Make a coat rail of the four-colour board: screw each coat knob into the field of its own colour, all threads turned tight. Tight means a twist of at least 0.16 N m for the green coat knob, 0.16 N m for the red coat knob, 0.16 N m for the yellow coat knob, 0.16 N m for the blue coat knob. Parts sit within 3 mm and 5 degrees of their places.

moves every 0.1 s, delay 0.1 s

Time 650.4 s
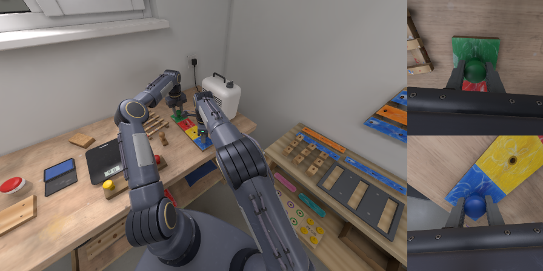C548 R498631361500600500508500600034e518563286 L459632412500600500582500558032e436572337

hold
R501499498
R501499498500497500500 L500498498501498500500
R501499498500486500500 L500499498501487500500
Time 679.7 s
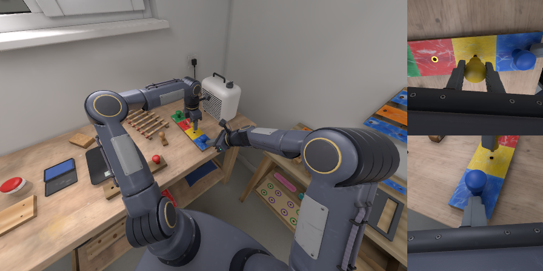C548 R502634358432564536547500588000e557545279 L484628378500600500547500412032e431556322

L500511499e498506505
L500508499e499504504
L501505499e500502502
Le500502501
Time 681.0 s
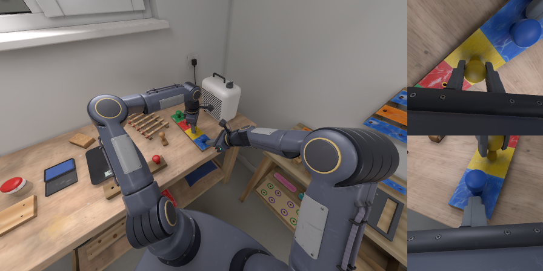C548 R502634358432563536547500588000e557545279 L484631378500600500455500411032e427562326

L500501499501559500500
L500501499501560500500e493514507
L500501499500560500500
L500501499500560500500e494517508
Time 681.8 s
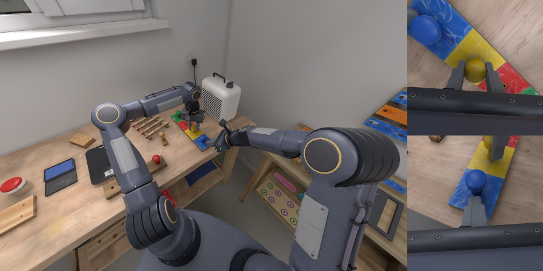C548 R502634358432563536547500588000e557545279 L484631378500600500410500543032e422573331

L500501499500560500500
L500501499500559500500e497516507
L500501499500559500500
L500501499500561500500e497515506
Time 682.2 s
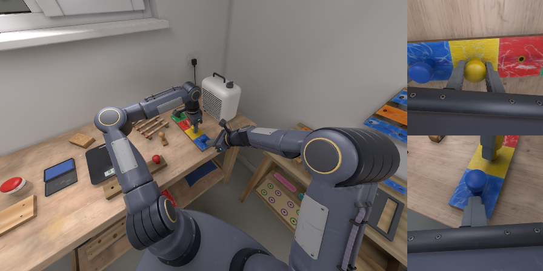C548 R502634358432564536547500588000e557545279 L484631378500600500471500596032e421579333

L500501499501560500500
L500501499500559500500e498515505
L500501499500559500500
L500501499501559500500
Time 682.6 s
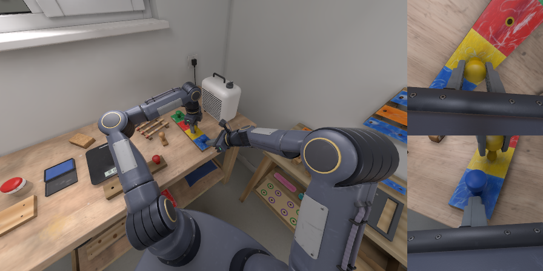C548 R502634358432563536547500588000e557545279 L484631378500600500560500580032e420583335

L500501499501559500500e500500500
L500501499500549500500
L500501499500538500500
L500501499500522500500
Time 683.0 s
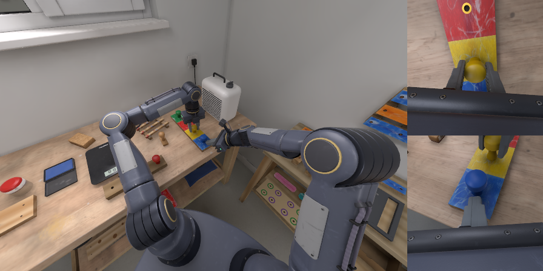C548 R502634358432564536547500588000e557545279 L484631378500600500597500523032e420584335

L500501499500510500500
hold
hold
L500501499500500500510
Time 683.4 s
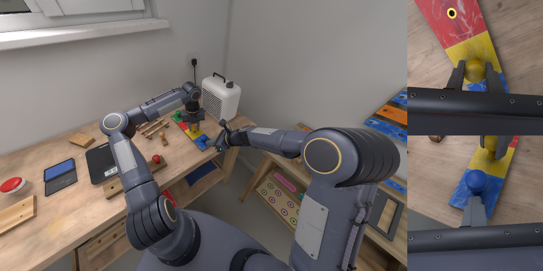C548 R502634358432564536547500588000e557545279 L484631378500600500599500515032e420584335

hold
hold
hold
hold
hold
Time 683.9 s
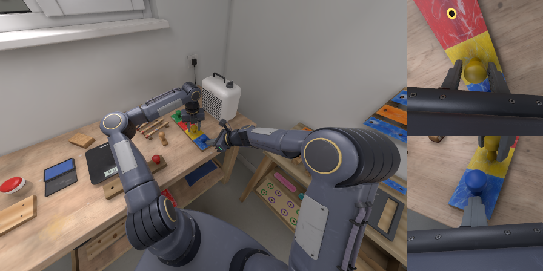C548 R502634358432564536547500588000e557545279 L484632378500600500599500515042e420584335

L501499499500498500500
L501499499500487500500e500500500
L501499499500473500500
L500498499500457500500e501493498
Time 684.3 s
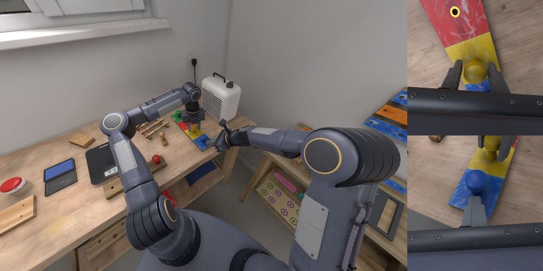C548 R502634358432564536547500588000e557545279 L484632378500600500595500532042e420584335

L500498499501447500500
L500499499500443500500e501489496
L501499498500442500500
L501499499500440500500e503489496
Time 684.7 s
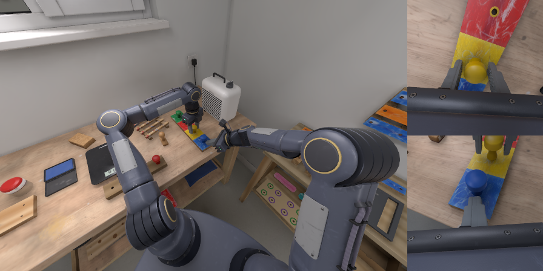C548 R502634358432564536547500588000e557545279 L484632378500600500545500589042e421579333

L501499499500440500500
L500499499500440500500e503489496
L500499499500441500500
L500499498500442500500e504488495
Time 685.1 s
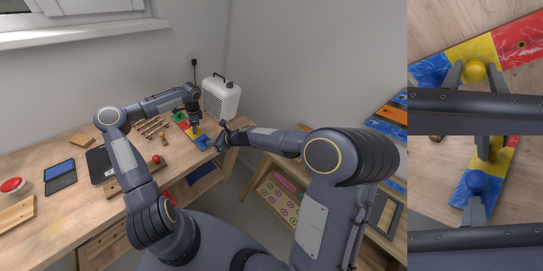C548 R502634358432564536547500588000e557545279 L484632378500600500464500593042e422574331

L501499499500441500500
L501499499500441500500e505488495
L501499499500441500500
L500499499500440500500e505488495
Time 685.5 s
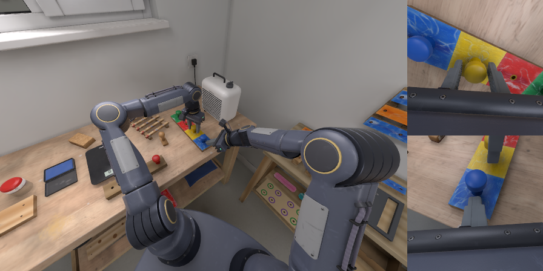C548 R502634358432564536547500588000e557545279 L484632378500600500407500536042e424568329

L500499499500440500500
L501499499500441499500e506489495
L501498499500441500500
L500499499500441500500e506490495
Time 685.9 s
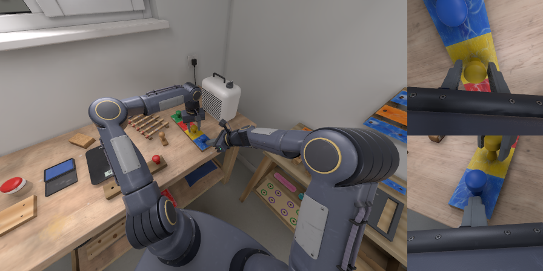C548 R502634358432564536547500588000e557545279 L484632378500600500411500455042e427563326

L500499499501441500500
L500499499501441500500e507490495
L501498499500442500500
L501499499500441499500
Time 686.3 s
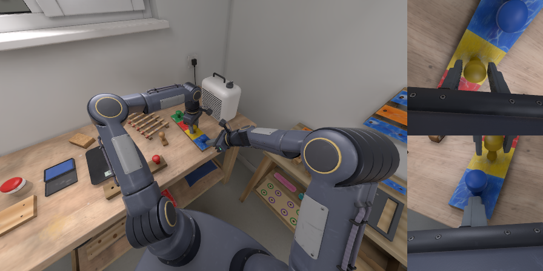C548 R502634358432564536547500588000e557545279 L484632378500600500472500404042e430558324

L501499499500442500500e508491495
L500499498500452500500
L500499499500462500460
L500499499500478500460
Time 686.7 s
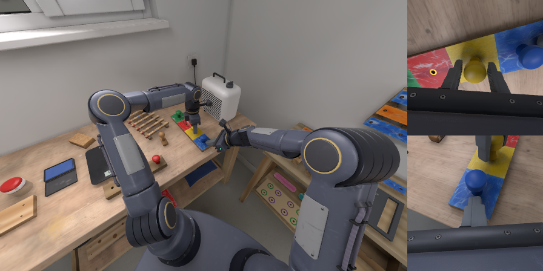C548 R502634358432564536547500588000e557545279 L484632378500600500541500409042e433555322

L500499499500491500460
hold
L501499499501500500461
hold
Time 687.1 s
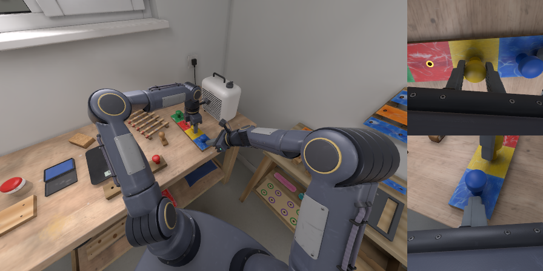C548 R502634358432564536547500588000e557545279 L484632378500600500548500412032e433554322

L501499499500503500500
L501500499500514500500e497505504
L501501499500527500500
L501501499500542500500
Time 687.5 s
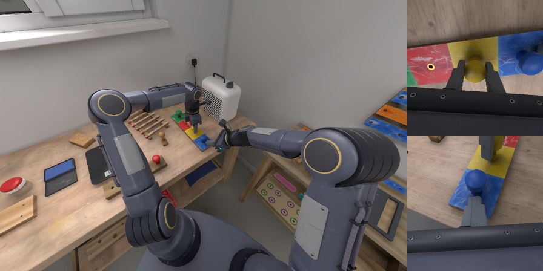C548 R502634358432564536547500588000e557545279 L484632378500600500531500405032e432555323

L501501499500553500500e492511506
L501501499500558500500
L501501499500560500500e490513507
L501501499500559500500
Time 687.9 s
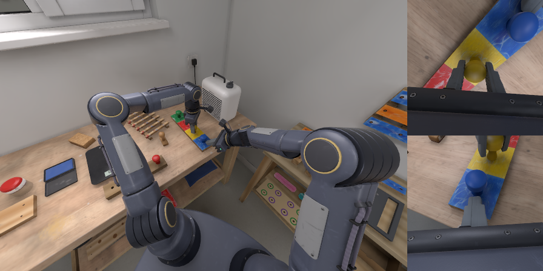C548 R502634358432564536547500588000e557545279 L484632378500600500456500410032e429559325

L501501498500560500500e491514507
L501501498500561500500
L501501498500561500500e492515507
L501501498500559500500
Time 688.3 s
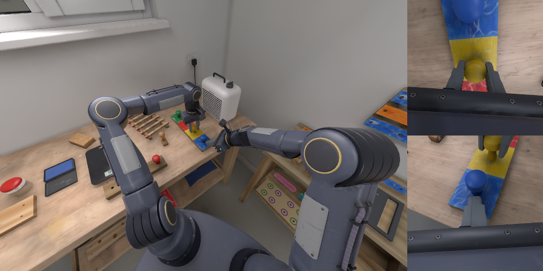C548 R502634358432563536547500588000e557545279 L484632378500600500404500472032e426564327

L500501498500560500500e493515507
L500501498500560500500
L500501498500560500500e493516507
L500501498500560500500
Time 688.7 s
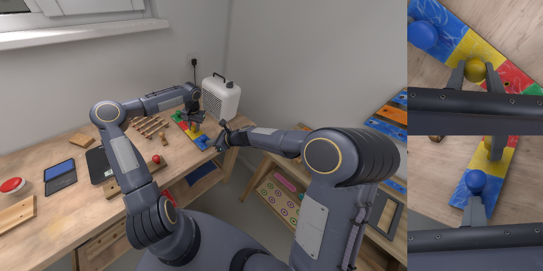C548 R502634358432564536547500588000e557545279 L484632378500600500415500553032e423569329

L500501498500559500500e495516507
L500501498500560500500
L500501498500561500500e496516507
L500501499500560500500
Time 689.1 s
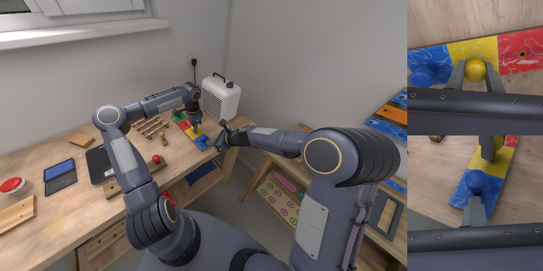C548 R502634358432564536547500588000e557545279 L484632378500600500481500598032e421575332

L500501499500560500500e497516507
L500501499500559500500
L500501499500559500500e498515506
L500501499501560500500
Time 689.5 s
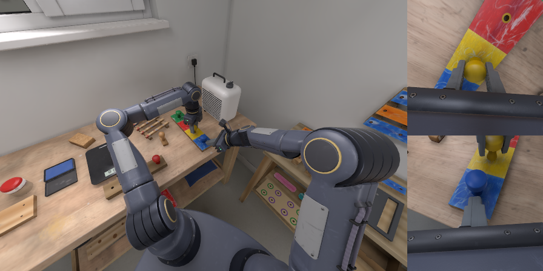C548 R502634358432564536547500588000e557545279 L485632378500600500560500580032e421580334

L500501499501558500500e498514505
L500501499500550500500
L500501499500539500500
L500501499500522500500
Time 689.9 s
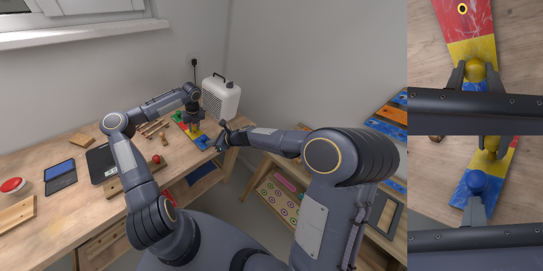C548 R502634358432564536547500588000e557545279 L484632378500600500597500522032e420584335

hold
L500501499500502500500
hold
hold
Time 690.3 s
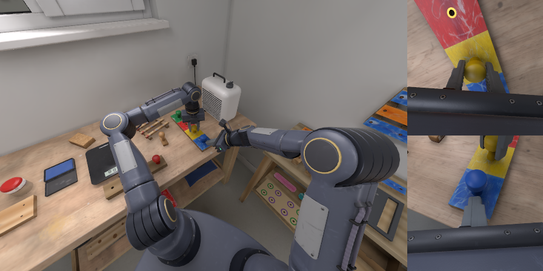C548 R502634358432564536547500588000e557545279 L484632378500600500599500515032e420584335

L500501499500500500510
hold
hold
hold
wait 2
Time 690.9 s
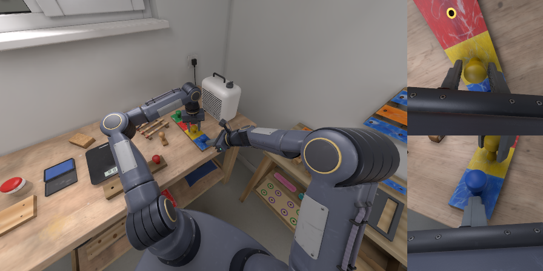C548 R502634358432564536547500588000e557545279 L484632378500600500599500515042e420584335

L501499499501498500500
L501499499501487500500e501501501
L500499499500473500500
L500499499500458500500
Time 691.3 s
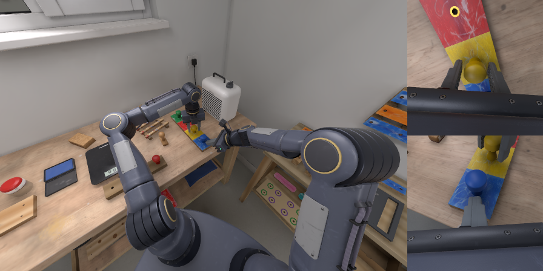C548 R502634358432564536547500588000e557545279 L484632378500600500595500532042e420584335

L500499499500447500500e502490497
L501499499500443500500
L501499499500441500500e503490497
L500498499500441500500
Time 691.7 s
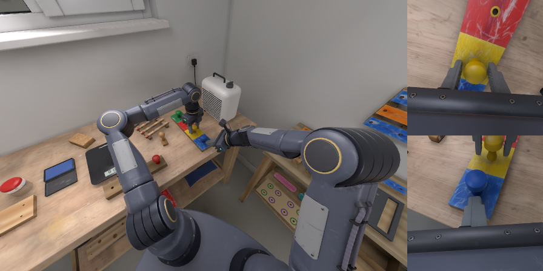C548 R502634358432564536547500588000e557545279 L484632378500600500545500589042e421579333

L500499499500440500500e503488496
L500499499500441500500
L501499499500441500500e504489496
L501499498500442500500
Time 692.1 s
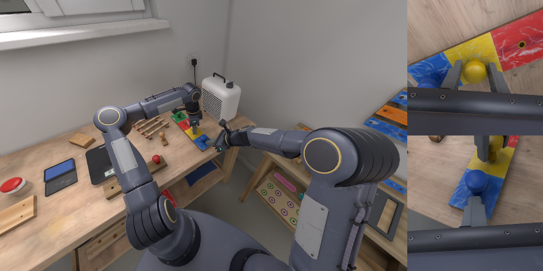C548 R502634358432564536547500588000e557545279 L484632378500600500464500593042e422574331

L501499499500441500500e504489495
L500499499500441500500
L500499499500441499500e504488495
L500498499500442500500
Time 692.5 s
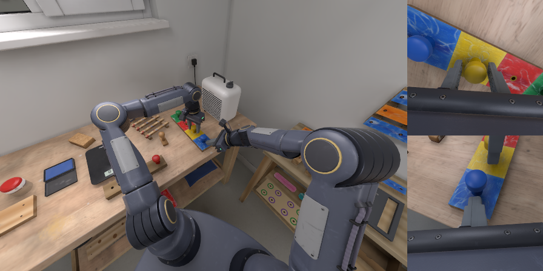C548 R502634358432564536547500588000e557545279 L484632378500600500407500536042e424568329

L500499499500440500500e506488495
L501499499500441500500
L501499499500441500500e506489495
L501498499500441500500
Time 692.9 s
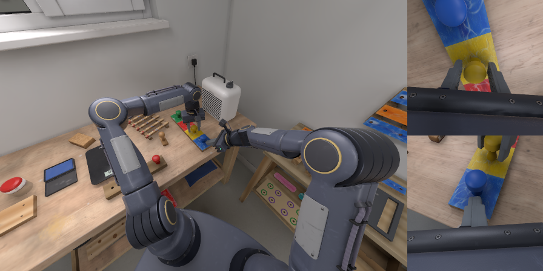C548 R502634358432564536547500588000e557545279 L484632378500600500416500446042e426563327

L500499499500441500500e507490495
L500499499501441500500
L500499499501442500500e507491495
L501499499500442500500
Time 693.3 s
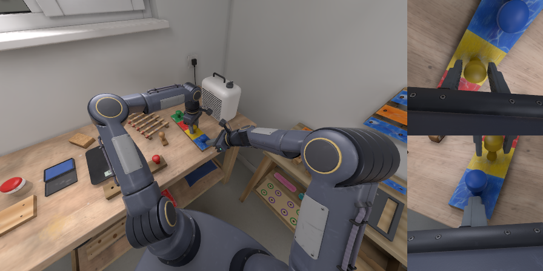C548 R502634358432564536547500588000e557545279 L484632378500600500473500404042e430558324

L501499499500443500500
L500499499500451500500e507492496
L500499498500461500460
L500500499500478500460
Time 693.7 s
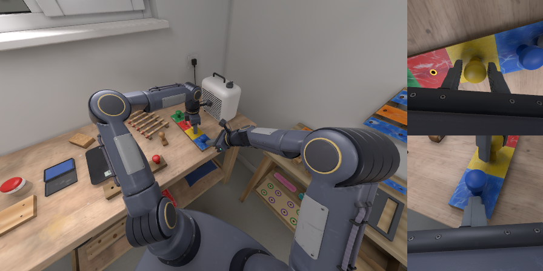C548 R502634358432564536547500588000e557545279 L484632378500600500541500409042e432555322

L501499499501492500460
hold
L500499499500500500500
L500499499500500500490
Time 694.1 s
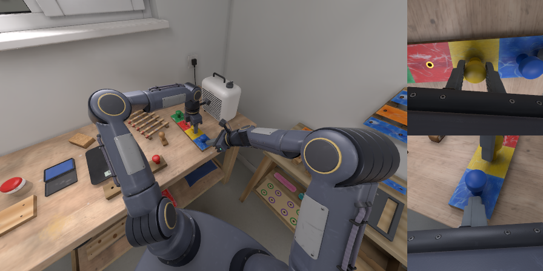C548 R502634358432564536547500588000e557545279 L484632378500600500547500412032e433554322

L500499499500502500490
L500500499500513500490
L500500499500527500500e495507504
L500500499500542500500
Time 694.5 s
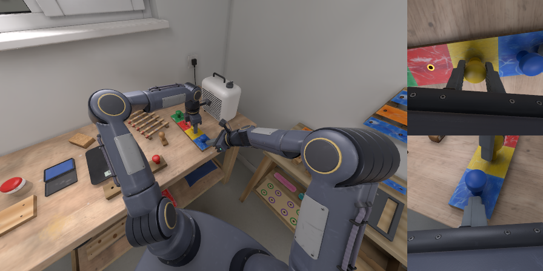C548 R502634358432563536547500588000e557545279 L484632378500600500524500403032e432555323

L500500499500553500500e491511507
L500500499500558500500
L500500499500559500500e492513507
L500500499500559500500
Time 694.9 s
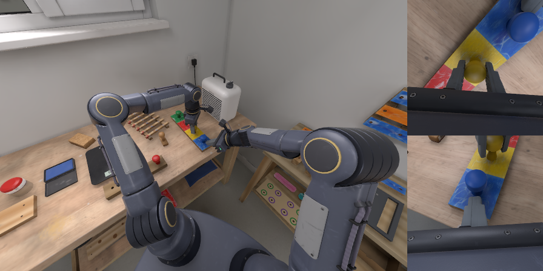C548 R502634358432563536547500588000e557545279 L484632378500600500456500410032e429559325

L500500499500560500500e492514507
L500500499500560500500
L500500499500559500500e493514508
L500500499500559500500
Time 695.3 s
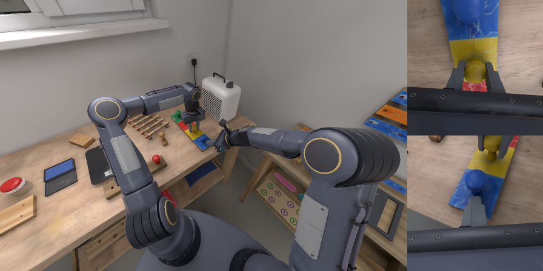C548 R502634358432564536547500588000e557545279 L484632378500600500404500473032e425564327

L500500499500558500500e494515507
L500500499501559500500
L500501499501560500500e494515507
L500501499500560501500
